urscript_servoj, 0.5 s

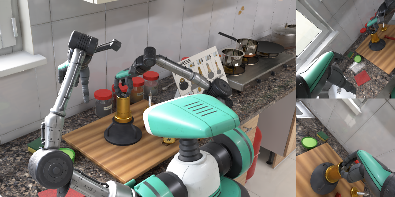R joints 124 48 -75 97 85 -86 34, 571 -156 251, 4 0 -100, 96 27 3, 13, tips 15 32 124, 24 60 125, 6 60 124, -10 43 56, -22 42 51. L joints 155 46 -73 86 108 -110 35, 401 181 444, 0 -1 -100, -96 29 -1, 96, tips 15 12 123, 21 -106 124, 4 -106 125, -13 -107 122, -28 -104 102. Torso joints 153. Base. Camera -456 780 972, 61 -64 -47, -71 -70 4
servoj([2.1722, 0.8329, -1.3059, 1.6851, 1.4808, -1.5049, 0.5932]) # right
rq_move(221) # right
set_thumb([0.015, 0.032, 0.124]) # right
set_index([0.024, 0.060, 0.125]) # right
set_middle([0.006, 0.060, 0.124]) # right
set_ring([-0.010, 0.043, 0.056]) # right
set_little([-0.022, 0.042, 0.051]) # right
servoj([2.7027, 0.7967, -1.2729, 1.5078, 1.8790, -1.9210, 0.6028]) # left
rq_move(0) # left
set_thumb([0.015, 0.012, 0.123]) # left
set_index([0.021, -0.106, 0.124]) # left
set_middle([0.004, -0.106, 0.125]) # left
set_ring([-0.013, -0.107, 0.122]) # left
set_little([-0.028, -0.104, 0.102]) # left
set_torso([0.153])
set_base([0.000, 0.000, 0.0000])

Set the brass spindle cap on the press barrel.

servoj([2.2163, 0.7817, -1.2773, 1.5949, 1.5027, -1.5618, 0.5566]) # right
rq_move(209) # right
set_thumb([0.015, 0.030, 0.125]) # right
set_index([0.024, 0.062, 0.125]) # right
set_middle([0.006, 0.062, 0.125]) # right
set_ring([-0.010, 0.041, 0.060]) # right
set_little([-0.022, 0.040, 0.054]) # right
servoj([2.7024, 0.7958, -1.2733, 1.5070, 1.8786, -1.9207, 0.6025]) # left
set_base([0.000, 0.000, -0.0001])
